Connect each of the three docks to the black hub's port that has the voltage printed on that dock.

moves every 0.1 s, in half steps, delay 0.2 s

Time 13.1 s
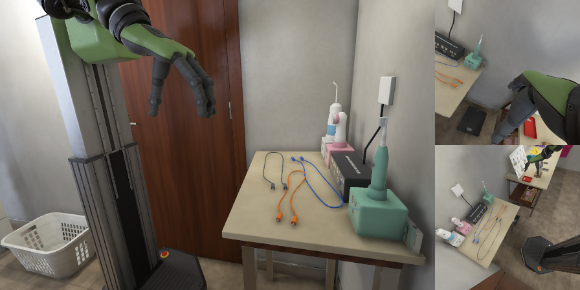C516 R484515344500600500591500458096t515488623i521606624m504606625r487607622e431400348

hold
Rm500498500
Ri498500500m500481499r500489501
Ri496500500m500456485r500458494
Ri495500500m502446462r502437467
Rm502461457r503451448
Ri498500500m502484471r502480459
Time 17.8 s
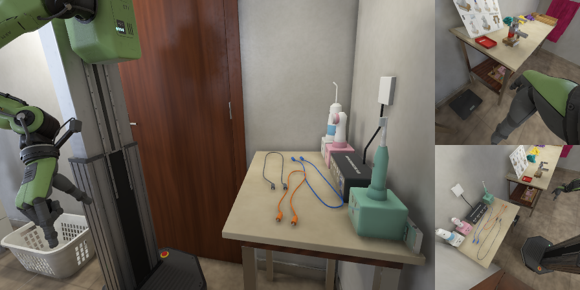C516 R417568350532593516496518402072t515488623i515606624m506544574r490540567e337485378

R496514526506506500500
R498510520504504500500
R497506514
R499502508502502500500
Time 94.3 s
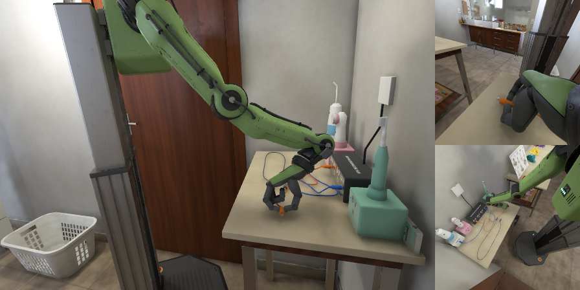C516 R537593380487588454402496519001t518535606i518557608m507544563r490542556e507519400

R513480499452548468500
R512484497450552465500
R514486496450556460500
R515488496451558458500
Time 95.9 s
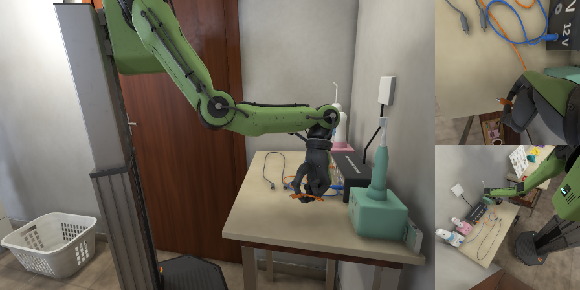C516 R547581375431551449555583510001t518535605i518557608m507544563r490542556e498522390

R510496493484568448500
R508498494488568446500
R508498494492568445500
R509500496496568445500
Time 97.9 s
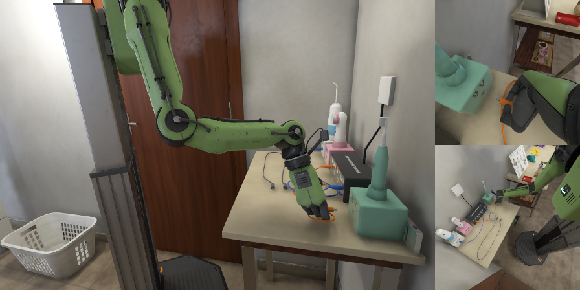C516 R564591374547585523478536409001t518535605i518557608m507544563r490542556e474527377

hold
R502500499
hold
R502500499
hold
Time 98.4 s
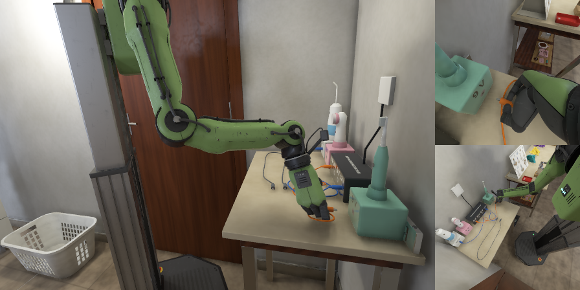C516 R564591374547585523478536409001t518535605i518557608m507544563r490542556e474527377

hold
R509500496499498498500
R517500493499494498500
R523500492
R523500492
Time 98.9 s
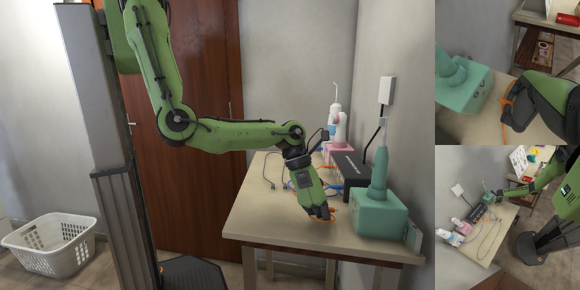C516 R565592373547585523479536409001t518535605i518557608m507544563r490542556e475527377

R520498496500500500500
R515498496
R511500495
R509498496
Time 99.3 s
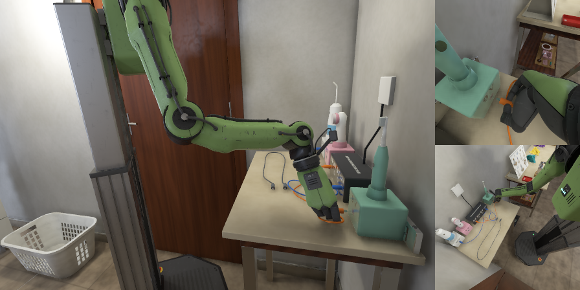C516 R570592372547585523481536409001t518535605i518557608m507544563r490542556e479527378

hold
R500500500500500500500
hold
hold
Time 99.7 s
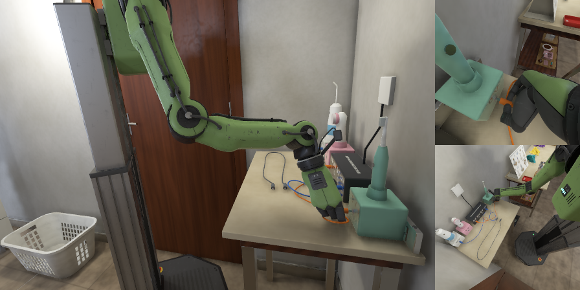C516 R572591371547585523481535408001t518535605i518557608m507544563r490542556e481526378

hold
R504500498
R506500498
R506500499
R506498499
R506498499500502500500
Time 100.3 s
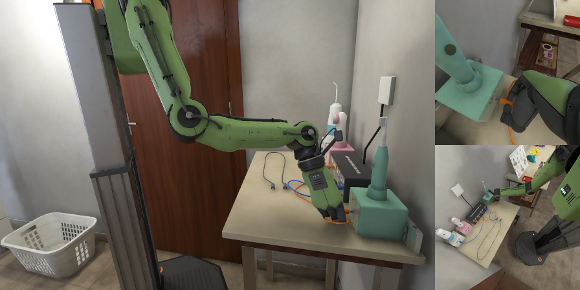C516 R572592371547585523481535408001t518535605i518557608m507544563r490542556e482526378

R508498499
hold
hold
R504500500
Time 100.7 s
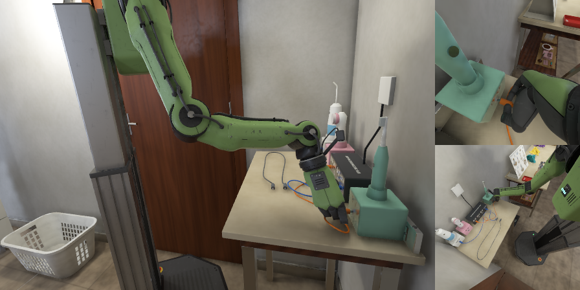C516 R573591371547585523480536409001t517535605i518557608m507544563r490542556e483526379

hold
R504500500500502500500t501507497i501491496
R504500500501504502500t502512494i503487493r500500501
R507500501501504502500t502515492i503484490
R509500501501506502500r500501500
R512498502501506502500t503516492
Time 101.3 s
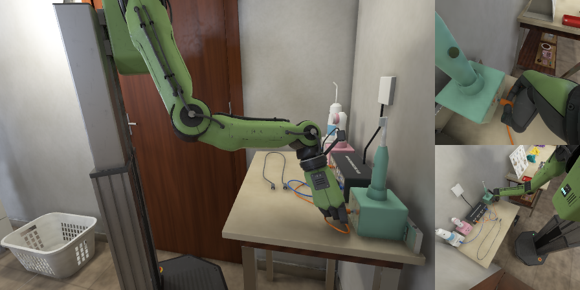C516 R573592371547585522478536409001t517535606i518557608m507544563r490543556e483526379

R513498501501504502500i503484490
R515498500500504500500
R517496499
R517496499
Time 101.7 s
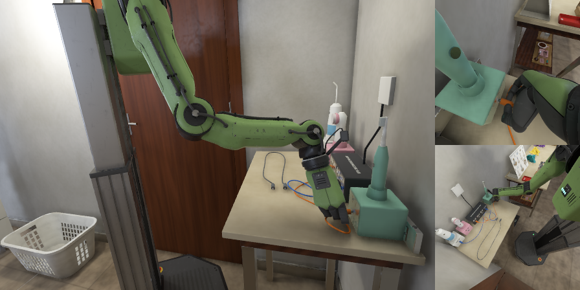C516 R573592371546586521474536410000t516535606i519557608m507544563r490543556e486525380

hold
R516498497
hold
hold
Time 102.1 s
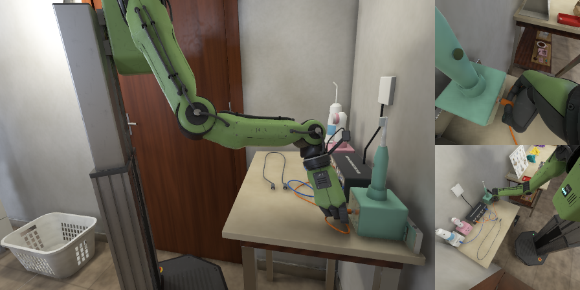C516 R574592371547586521473536411000t516535606i518557608m507544563r490543556e486525381

hold
R517496499500502500500t505518490i504481487
R521494498t506521487i505478484
R523494497t506522486i505478483
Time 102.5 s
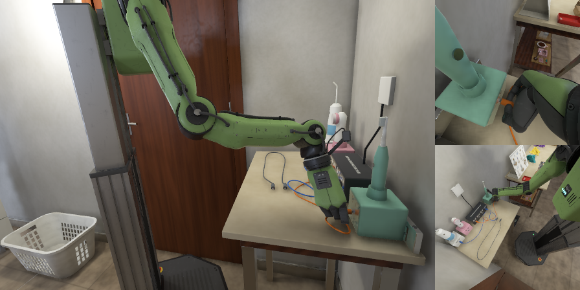C516 R574592371546586521472536411000t515535606i518557608m507544563r490543556e487525381

R523494497
R521494498t505522486
R523494499501500497500
hold
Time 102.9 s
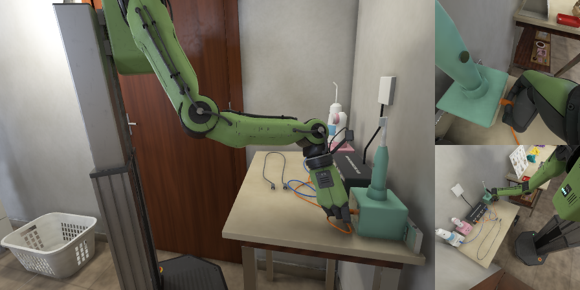C516 R575592371546586520472536411000t515536606i518557608m507544563r490543556e488525381

hold
R524494496t506523484i506476481
R526494495t506524483i506475480
R528492495
Rt507524483
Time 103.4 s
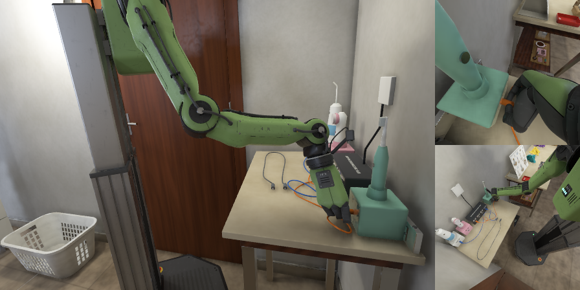C516 R575592371546586520471536411000t514536605i518557609m507544563r490543556e489525381

hold
hold
R520494496499498498500t504513493i503485491
R512496497499500498500t500499500i500499500
R508498499t500498500i500501500
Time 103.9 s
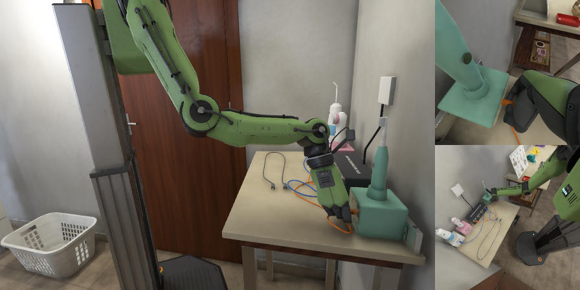C516 R576591370546586520471536411000t513537605i518557609m507544563r490543556e489524381

R503500501500500500500t500497500i499503500
R496502502t500496500i499503499
R494500502t501493501i499509499m500499503r500499502
R492494501498498501500t502493501i499509499m500500506r500498506
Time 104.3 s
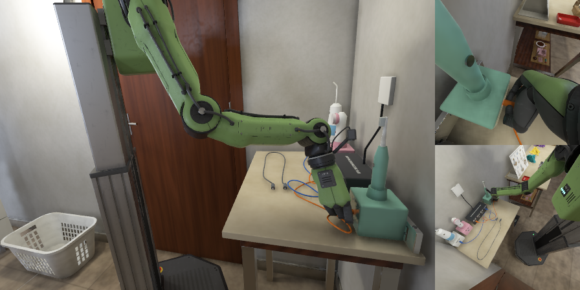C516 R576591370547586520471536412004t513534605i518560609m507544563r490543556e489524381

R487488499496494502500t503496501i499505500m500499507r500497507
R480482500493486505500m500500506r500498506
R475480502490476513500t502500500m500500505r500499504
R476480504487464521500i500500499
